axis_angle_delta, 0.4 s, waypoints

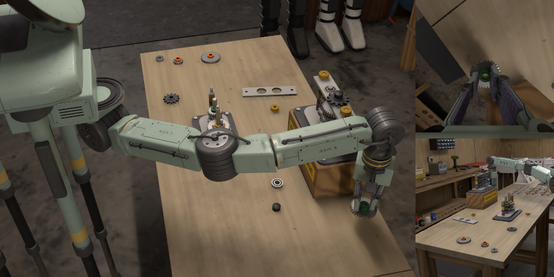R 837 -308 84, 1 0 -100, -86 52 -1, 22. Base. Camera 338 -1033 1054, 11 73 -68, 98 -19 -4

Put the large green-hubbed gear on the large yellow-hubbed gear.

position: -7.7 8.3 9.8; rotation: 0.22 0.26 -0.94 1.4; gripper: 1.2
base: 0.0 0.0 0.0
